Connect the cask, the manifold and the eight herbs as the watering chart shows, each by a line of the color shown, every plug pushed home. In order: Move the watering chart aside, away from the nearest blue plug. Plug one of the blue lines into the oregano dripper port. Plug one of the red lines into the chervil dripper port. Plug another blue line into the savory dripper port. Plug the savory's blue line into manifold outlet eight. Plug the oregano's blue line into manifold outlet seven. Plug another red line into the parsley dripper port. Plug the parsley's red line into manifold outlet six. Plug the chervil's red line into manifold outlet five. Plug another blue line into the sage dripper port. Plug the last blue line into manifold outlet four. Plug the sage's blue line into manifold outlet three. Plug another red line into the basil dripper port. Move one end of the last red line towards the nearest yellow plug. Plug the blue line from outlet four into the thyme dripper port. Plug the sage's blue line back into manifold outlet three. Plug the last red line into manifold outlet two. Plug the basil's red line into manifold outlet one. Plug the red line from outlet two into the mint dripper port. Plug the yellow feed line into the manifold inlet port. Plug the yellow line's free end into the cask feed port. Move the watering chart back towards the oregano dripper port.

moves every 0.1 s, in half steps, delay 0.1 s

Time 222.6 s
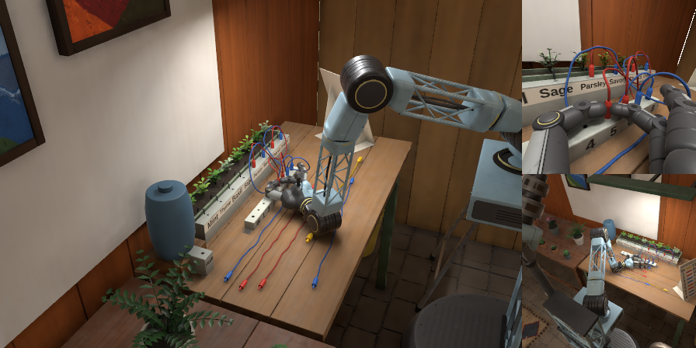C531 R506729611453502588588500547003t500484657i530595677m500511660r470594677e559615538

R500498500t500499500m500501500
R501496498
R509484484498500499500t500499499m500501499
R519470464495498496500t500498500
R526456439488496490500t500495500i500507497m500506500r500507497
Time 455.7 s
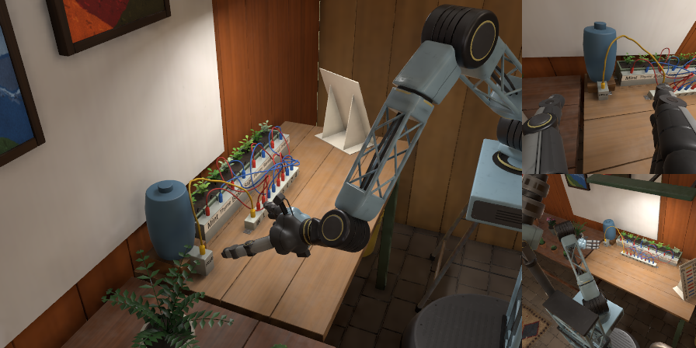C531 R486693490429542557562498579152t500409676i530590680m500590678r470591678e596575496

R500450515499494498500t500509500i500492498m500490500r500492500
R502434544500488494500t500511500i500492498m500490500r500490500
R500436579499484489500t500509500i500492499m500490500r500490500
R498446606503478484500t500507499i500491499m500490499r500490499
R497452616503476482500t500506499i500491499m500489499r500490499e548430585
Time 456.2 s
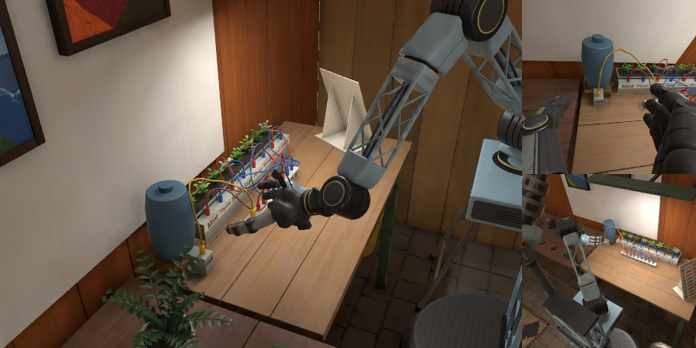C531 R486680501427546550554495584128t500422676i530577679m500574678r470576679e602564506

R500460621506474481500t500506500i500490500m500489500r500490500
R500462619506472479500t500506500i500490500m500490500r500490500
R502464621508472479500t500507500i500489500m500489500r500489500
R502464621508470479500t500508500i500489500m500489500r500489500
R504468622510468480500t500509500i500489500m500489500r500489500
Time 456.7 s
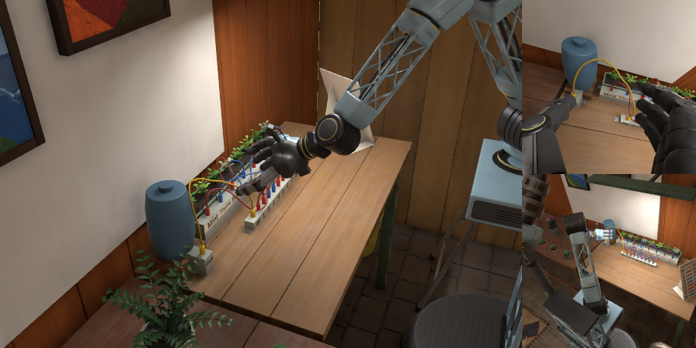C531 R486670532425556535530481594103t500431676i530561678m500557678r470560678e614549527

R504470622510466480500t500509500i500489500m500489500r500489500
R506472621510466480500t500510500i500488500m500488500r500488500
R509472619510466480500t500510500i500488500m500488500r500488500
R511472620509464482500t500510500i500488500m500488500r500488500
R511474620509462482500t500510500i500489500m500495500r500488500
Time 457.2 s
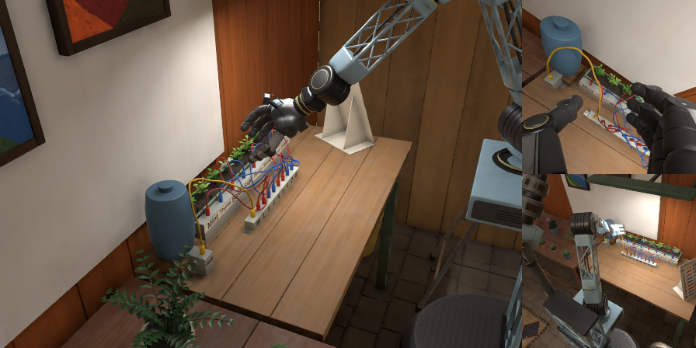C531 R488663562428567518496470595073t500444676i530544678m500540678r470543678e625541543

R513476620507462483500t500510500i500495500m500495500r500495500
R516480615507460483500t500511500i500495500r500495500
R521482619507460483500t500512500i500496500e490506547
R524482617506458481500t500503500i500499500m500499500r500499500
R524482611506458481500t500505499i500496500m500496500r500496500
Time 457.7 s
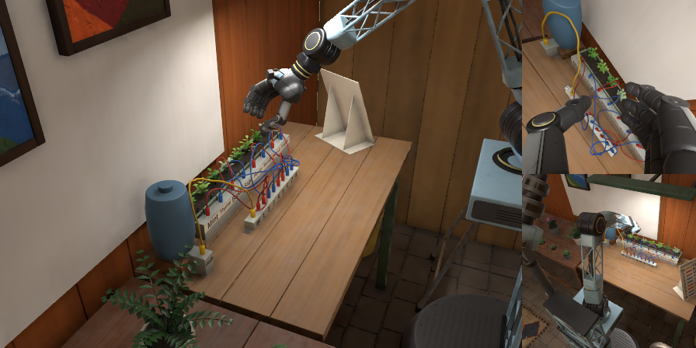C531 R492658592436577499459466585051t500459676i530534678m500534678r470533678e627541554

R527484614506456481500t500502500i500499500m500499500r500499500
R531486613504456478500t500505500
R532486610504454478500t500503500i500499500m500501500r500500499
R537486607505454476500t500508498i500496499m500497499r500497499
R541488608505454476500t500502500i500501500m500501500r500501500
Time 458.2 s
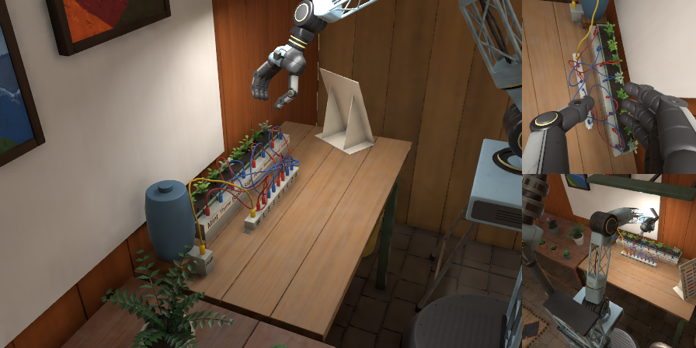C531 R501654620455587481424473559046t500463676i530532678m500532678r470532678e619546568

R544488605507454475500t500501500e449548560
R547490601510452474500
R550488598512452474500i500501500
R557490598512452474500
R562490593514454473500
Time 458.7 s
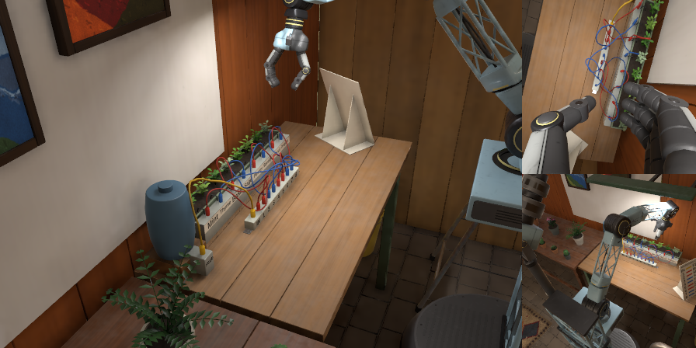C531 R515650646485596476403489520044t500465676i530533678m500533678r470533678e608557584

R563490590516454473500
R566490586517452476500
R570490587519452477500e484520518
R575492587521454477500e492510506
R577492585523456480500e504498501
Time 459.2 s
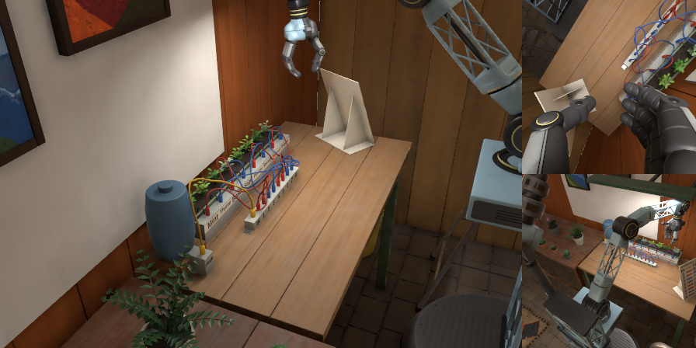C531 R534648670513599489403511479044t500465676i530533678m500533678r470533678e604565593

R583494587522458483500e515486498
R587496588521460485500
R581504578518466489500
R570516566515472492500
R552530549512482495500
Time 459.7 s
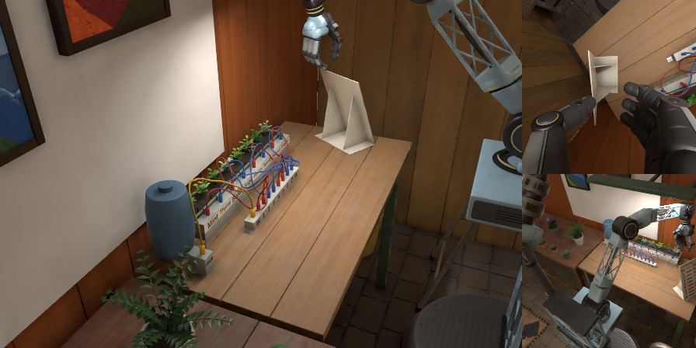C531 R556647692526596511417528451044t500465676i530533678m500533678r470533678e608562594

R533540530507490498500
R513532514
R505514506502498501500
hold
hold
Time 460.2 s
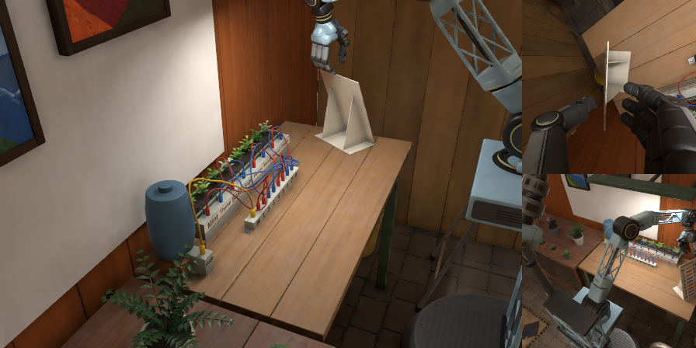C531 R563653698526595517421531447044t500465676i530533678m500533678r470533678e610560595

hold
hold
hold
R512522495505500497500t500503500i500497500m500497500r500497500
R525544493508498494500t500506500i500495500m500494500r500496500
R528552496507498492500t500504500m500496500r500496500
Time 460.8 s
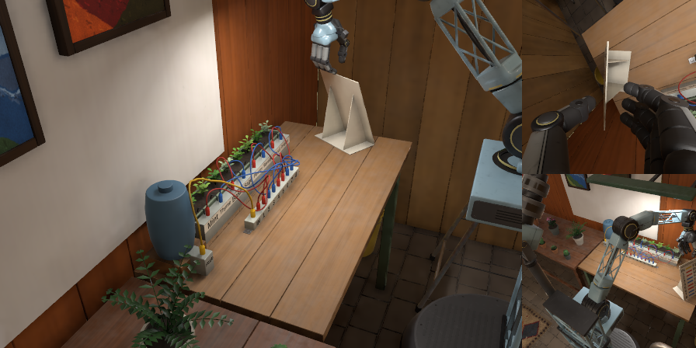C531 R563654698527595518422532447044t500465676i530533678m500532678r470532678e610560594

R521548506507500492500t500504500i500495500m500496500r500496500
R516550511507500490500t500504500i500495500m500496500r500496500
R514550510507500490500t500504500i500495500m500496500r500496500
R514542508505500491500t500500501i500499500m500501500r500501500
R512530508504500495500t500505499i500498500m500498500r500498500
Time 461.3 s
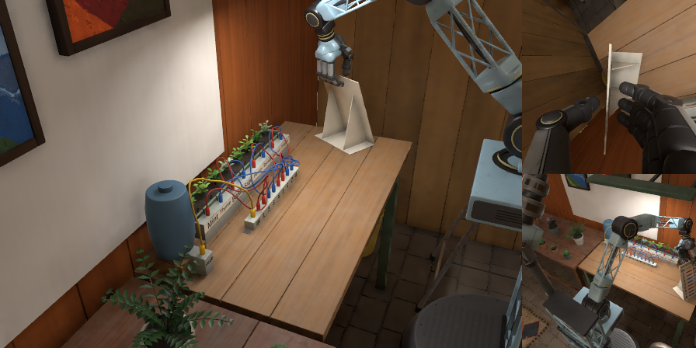C531 R569668698534591524425542449030t500472675i530525678m500525678r470526678e606563593

R507522504503500497500t500501500i500499500m500499500r500499500
R504514501t500502500m500499500r500499500
R502506501502500499500t500507498i500496499m500497499r500497499
Rt500499500i500501500m500501500r500501500
R500500500t500503499i500498500m500498500r500498500
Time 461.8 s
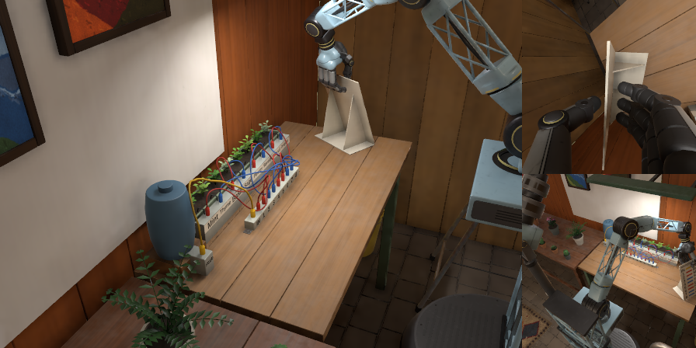C531 R571673700537589526426545450026t500475675i530523678m500524678r470525678e604565593

Rt500498501i500501501m500500501r500499501
hold
Ri500501500
Rt500502501i500496500m500497500r500497500
Rt500504501i500494500m500495500r500495500
Rt500505500m500495500r500495500
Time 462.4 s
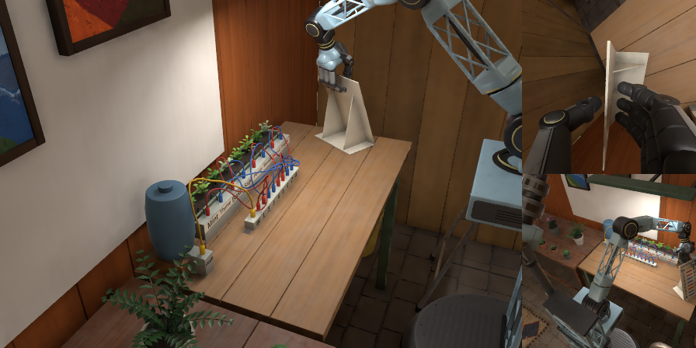C531 R571673700537589526426546450024t500475676i530522678m500523678r470523678e604565593

Rt500506500i500494500m500495500r500495500
Rt500506500i500494500m500495500r500495500
Rt500505500i500494500m500495500r500495500
Rt500506500i500494500m500494500r500495500
Rt500506500i500494500m500494500r500495500
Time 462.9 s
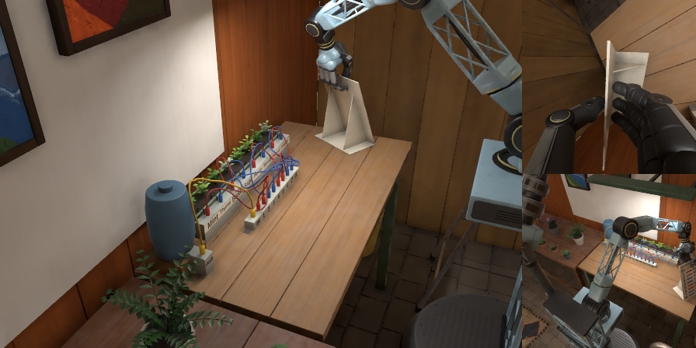C531 R571673700537589526426546450009t500483676i530513678m500516678r470515678e604565593

Rt500506500m500494500r500495500
Rt500500499i500499500m500495500r500494500
Rt500505498i500496498m500498499r500498499
R500500500t500510495i500493497m500496498r500497498
Rt500515493i500492496m500495497r500496497
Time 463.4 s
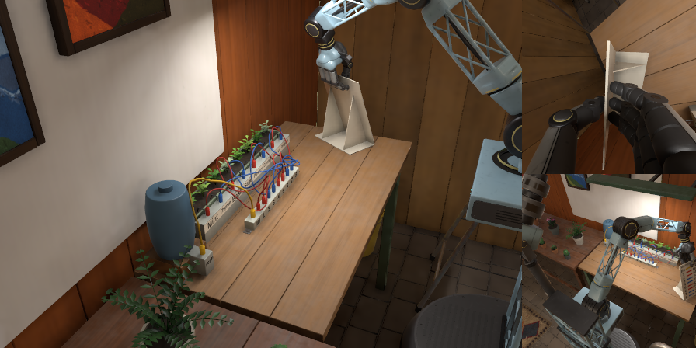C531 R571673700537589526426546450000t500486676i530509679m500509678r470509678e604565593

Rr500495497
Rt500514494i500492497m500494497r500494497
hold
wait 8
R500496500
R500494500
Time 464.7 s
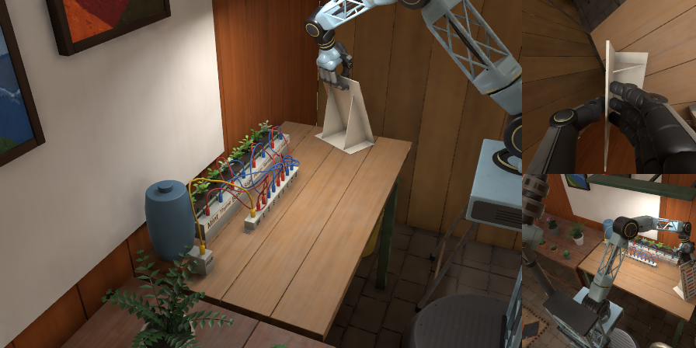C531 R571673700537589526426545450000t500488676i530508678m500509678r470510678e604565593

R500488500
R500480500
R500474500
R501470498
R501476498
